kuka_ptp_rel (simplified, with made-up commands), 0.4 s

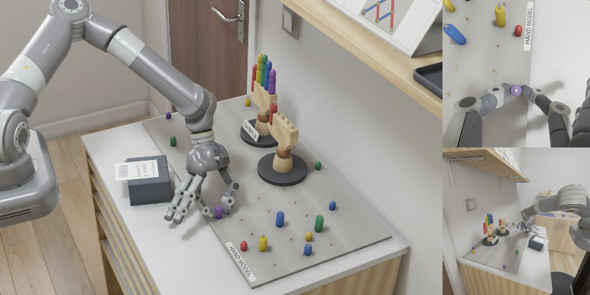R joints -57 70 -70 116 40 49 122, 543 -114 36, 1 -50 -86, -99 -12 6, 15, tips 0 -22 176, 30 123 158, 0 17 177, -30 123 158. Torso joints 734. Base. Camera 100 -1262 1127, 30 75 -59, 93 -37 0

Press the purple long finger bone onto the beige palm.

PTP_REL {A1 -0.81, A2 -1.53, A3 -2.85, A4 -1.05, A5 -3.86, A6 3.35, A7 -0.03}
GRIP(0.4)
SET_thumb({thumb_x 0.0, thumb_y 12.3, thumb_z -7.3})
SET_index({index_x 0.0, index_y -8.8, index_z 6.6})
SET_middle({middle_x 0.0, middle_y -16.9, middle_z -12.0})
SET_ring({ring_x 0.0, ring_y -8.8, ring_z 6.6})
